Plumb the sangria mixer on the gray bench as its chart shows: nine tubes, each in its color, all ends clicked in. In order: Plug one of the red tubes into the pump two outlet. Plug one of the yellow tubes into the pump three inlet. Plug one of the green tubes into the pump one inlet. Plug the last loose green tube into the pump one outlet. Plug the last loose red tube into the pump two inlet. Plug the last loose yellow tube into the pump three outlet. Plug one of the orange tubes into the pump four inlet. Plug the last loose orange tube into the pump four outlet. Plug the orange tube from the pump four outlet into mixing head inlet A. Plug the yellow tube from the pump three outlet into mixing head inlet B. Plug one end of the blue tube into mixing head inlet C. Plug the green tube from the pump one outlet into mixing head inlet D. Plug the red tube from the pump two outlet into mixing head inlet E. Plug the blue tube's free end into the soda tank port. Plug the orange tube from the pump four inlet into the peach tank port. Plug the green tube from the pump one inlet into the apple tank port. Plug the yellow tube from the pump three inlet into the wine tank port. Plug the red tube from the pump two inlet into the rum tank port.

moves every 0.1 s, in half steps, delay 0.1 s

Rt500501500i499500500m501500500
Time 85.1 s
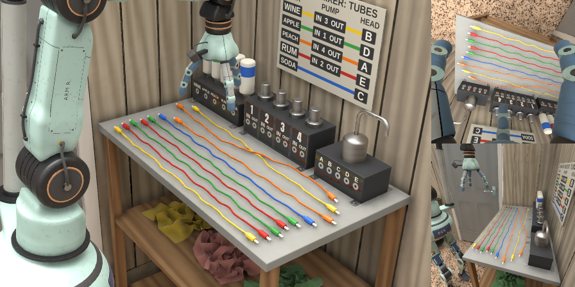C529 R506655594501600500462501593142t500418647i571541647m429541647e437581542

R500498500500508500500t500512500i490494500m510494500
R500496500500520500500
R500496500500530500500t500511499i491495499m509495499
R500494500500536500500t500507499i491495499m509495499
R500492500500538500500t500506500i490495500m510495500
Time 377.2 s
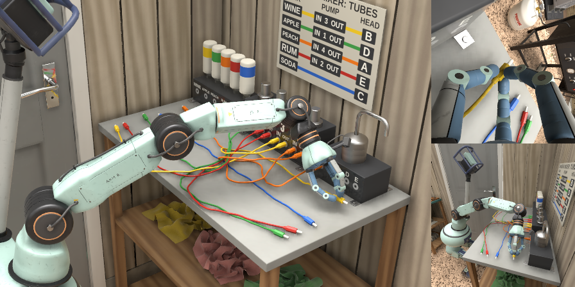C529 R587733605544568441451463421010t500485646i508505644m488508646e476696617

R495482497500484500500
R489476496502476501500i499499500
R487472495502472501500
R485468495504468501500
R481468498505464503500t500505498i499499499m505493497
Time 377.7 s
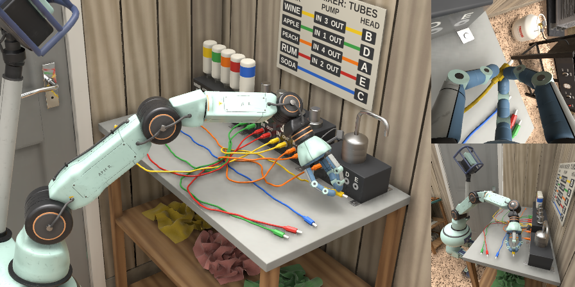C529 R585727605554569451467464413009t500485646i507504644m488508646e468683614

R480470501505464505500t500506497i498499498m506492496
R478472503505464505500t500507497i497498498m507491495
R477476505506464507500i497498498m508491495
R475478508506464507500t500508496i497498498m509490494
R476484510506464507500
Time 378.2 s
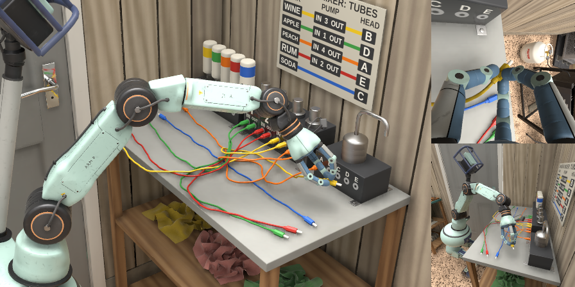C529 R579720606563573474500467406007t500485646i505503642m488507646e455668608

R476486512504464507500i498499499
R477492516503464505500i499499500
R478498520503464505500
R478502521500464502500i500500501m508491495
R479508523500464500500t500509496i499500500m509490494
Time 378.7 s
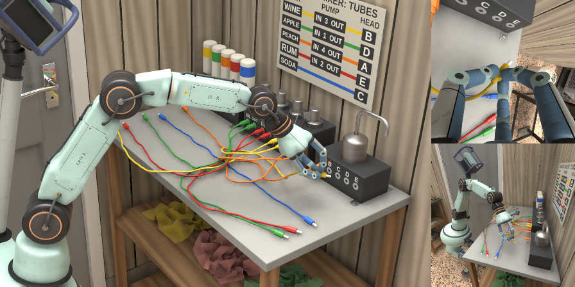C529 R573718611564577498533470410006t500485646i505502642m488507646e447661604

R481514525501464498500
R487518525503464495500i499499499
R492522528503464493500t500508496
R497526531503466493500t500506498i502501502m506492496
R506530534503466493500
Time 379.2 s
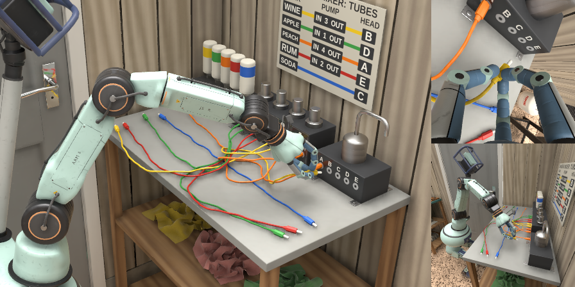C529 R569723619564574520559469425007t500485646i505503642m488507647e443659603

R512530536504468491500t500506497i502501501m507492495
R521532536504470493500i500500499
R529530534503474495500t500508496i497499498m508491495
R529522526503480495500i496498497m509490494
R523514519503488497500i498499499m507491495
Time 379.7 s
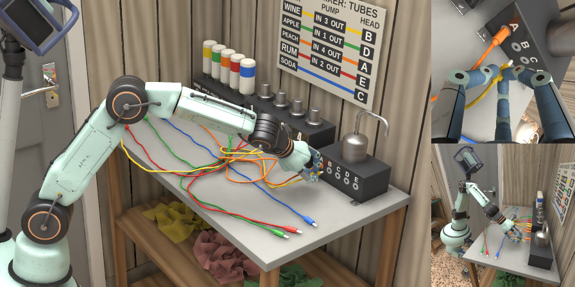C529 R574731629560570539575467443007t500485646i506503643m488507647e451664603

R512508509502494500500t500507497i501500501m506492496
Rt500506497i502501501
Ri502501501
hold
R502500501t500504498i502501501m504495497
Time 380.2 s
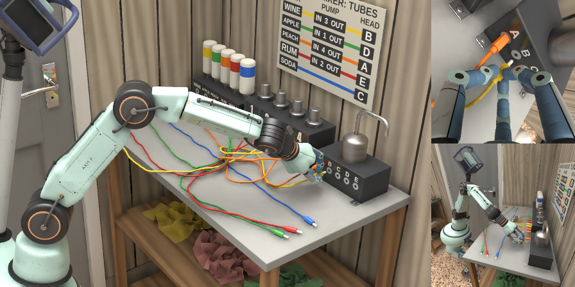C529 R577732631559569542577467445008t500485646i507504643m488507647e455667602

R508498506501498498500
R514498509503494497500
R516500507512496506500
R513500505519498512500
R511500504522500515500
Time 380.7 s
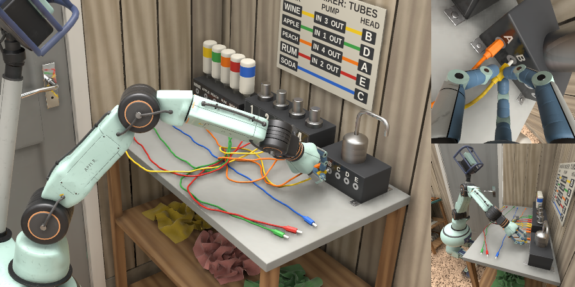C529 R580732632557567547579472445009t500485646i508504644m488507647e458669602

R509500502520500514500
R505500503502500500500
R501500506480500486500
R500500510471500480500t500505498i498499499m506494497
R500500510468500477500t500506497m507493496
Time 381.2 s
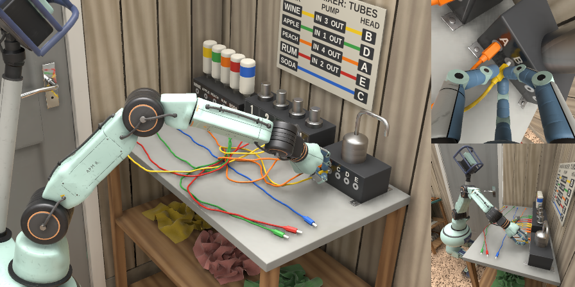C529 R581732633557567548579472445010t500485646i508504644m487507646e461671601

R500502508468500477500t500507497i496498498m509493495
R500500508473500480500t500508497i496498498m510492495
R503500505493500496500t500508497i496498498m511491494
R506500501515500511500t500507497m512493494
R508502498522500515500
